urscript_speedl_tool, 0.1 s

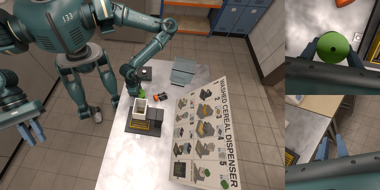R -344 450 98, 33 67 -67, -90 0 -44, 20. L -18 684 407, 25 97 -4, -15 0 -99, 65. Base. Camera 708, 0 86 51, 100 0 0

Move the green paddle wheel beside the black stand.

speedl(in_tool([0.000, 0.000, 0.000, 0.00, 0.00, 0.00]), a=5) # right
rq_move(209) # right
speedl(in_tool([0.000, 0.000, -0.005, -0.02, 0.02, -0.01]), a=5) # left
rq_move(70) # left
set_base([0.000, 0.000, 0.00])
